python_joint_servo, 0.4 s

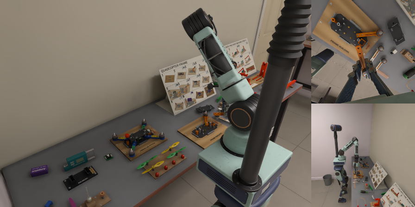R joints -4 44 -58 126 56 36 34, 299 -306 115, -3 -14 -99, 81 -58 5, 15. Torso joints 429. Base. Camera -277 664 833, 66 -54 -53, -64 -77 -1
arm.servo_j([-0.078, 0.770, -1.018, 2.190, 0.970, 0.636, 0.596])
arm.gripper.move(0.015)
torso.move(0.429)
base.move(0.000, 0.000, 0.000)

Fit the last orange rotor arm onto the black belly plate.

arm.servo_j([-0.121, 0.909, -0.951, 2.189, 1.040, 0.622, 0.799])
arm.gripper.move(0.009)
